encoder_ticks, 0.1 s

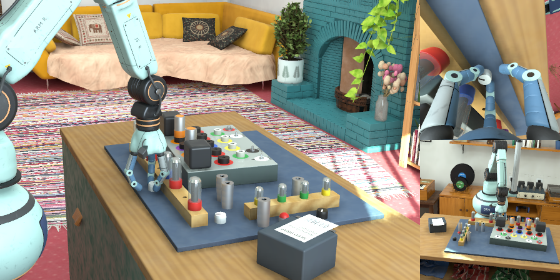R joints -15 30 124 -4 20 -105, 378 108 30, 1 0 -100, -56 83 0, 31, tips 0 -21 148, 23 14 146, -19 12 148. Torso joints 311. Base. Camera -61 -1370 646, 36 88 -31, 93 -37 1
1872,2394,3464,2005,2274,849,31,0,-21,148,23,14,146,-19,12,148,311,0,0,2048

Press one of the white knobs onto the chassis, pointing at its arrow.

1872,2389,3468,2006,2275,848,17,0,-17,147,24,14,146,-12,3,144,311,0,0,2048
